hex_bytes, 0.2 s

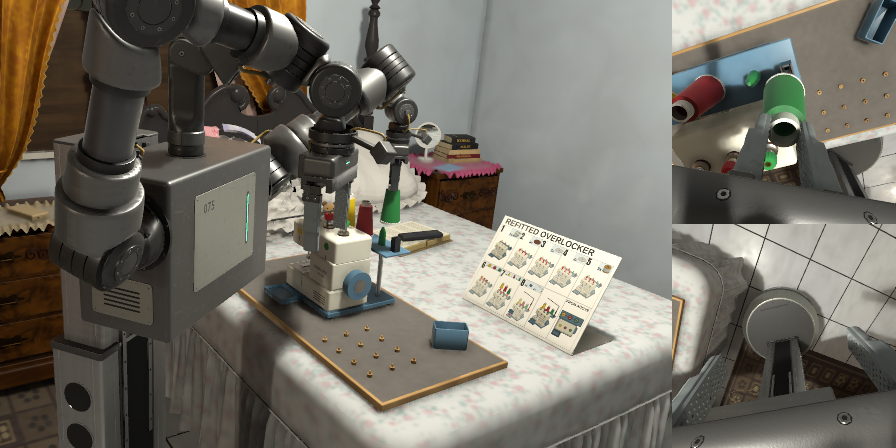R 7 307 922, 0 100 0, -34 0 -94, 110. L 190 443 1774, 0 100 -1, 8 -1 -100, 25. Base. Camera 1529, 2 30 95, 100 -7 0

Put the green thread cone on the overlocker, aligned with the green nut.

8008008008008008000007C36747C6800800800FF2800800800
